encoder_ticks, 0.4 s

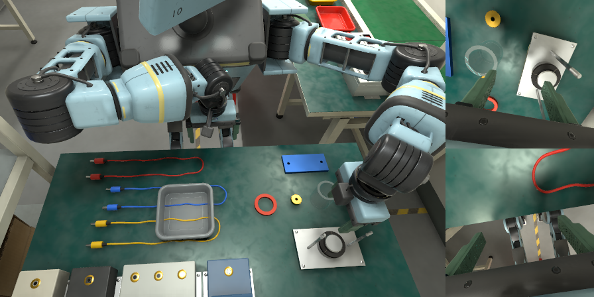R joints 144 6 -93 122 105 -79 115, 305 33 47, 0 1 -100, 0 -100 -1, 110. L joints 143 47 -96 89 102 -96 -50, 571 286 100, 0 -1 -100, 100 -5 0, 69. Torso joints 264. Base. Camera 739 -3 644, -55 8 -83, 11 99 2
3692,2114,988,3439,3246,1151,3352,110,3673,2578,951,3066,3211,956,1479,69,264,0,0,2048

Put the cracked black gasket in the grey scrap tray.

3689,2113,985,3439,3243,1153,3352,110,3649,2485,942,2895,3197,969,1399,69,266,0,0,2048
